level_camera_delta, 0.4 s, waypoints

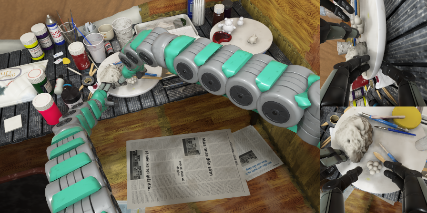R -178 786 773, -20 89 40, 80 -9 60, 47, tips 0 -34 145, 12 30 146, -12 30 146. L -272 826 744, 20 45 87, -10 89 -44, 15, tips 0 16 145, 12 -16 146, -12 -16 146. Camera 881, -6 79 62, 100 8 0

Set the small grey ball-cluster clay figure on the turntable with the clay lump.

R520456473499500500497t500503500i500500500m500499500 L500500499499500500486t500492497i500507497m500507497
